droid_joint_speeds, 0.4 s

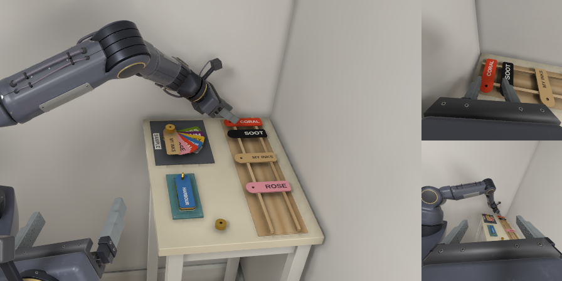R joints 8 9 -2 117 66 82 30, 371 -81 343, 5 100 -7, 92 -1 38, 110. L joints 14 60 -60 74 113 40 79, 590 631 54, 73 27 -63, 35 -94 0, 46. Torso joints 490. Base. Camera 525 -519 825, 1 80 -61, 99 6 10

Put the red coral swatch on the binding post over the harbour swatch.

[0.00, 0.00, 0.00, 0.00, 0.00, 0.00, 0.00, 0.00, 0.01, 0.02, 0.01, -0.04, 0.00, -0.08, 0.08, 0.58, 0.000, 0.000, 0.000, 0.000]
